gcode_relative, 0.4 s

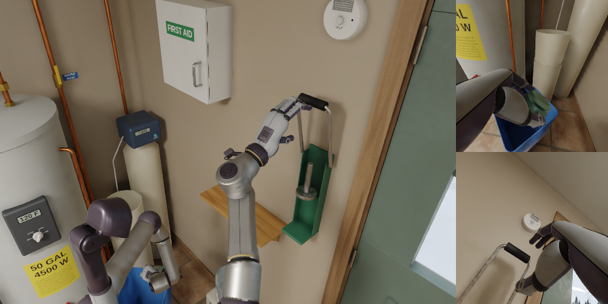R 508 -227 1583, 93 -30 -20, 19 -6 98, 84, tips 17 1 137, 27 101 138, 5 102 138, -16 102 134. L 447 352 612, 59 8 -80, 12 -99 -1, 60, tips 20 -23 141, 27 -103 141, 6 -96 142, -18 -116 134. Camera -270 -483 1988, 72 44 -53, 52 -86 0

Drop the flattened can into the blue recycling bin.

T1 G91 G1 X0.0 Y0.0 Z0.0 A0.0 B0.0 C0.0 S84.0
T2 G91 G1 X-9.3 Y62.1 Z-72.2 A0.0 B2.1 C1.7 S44.9
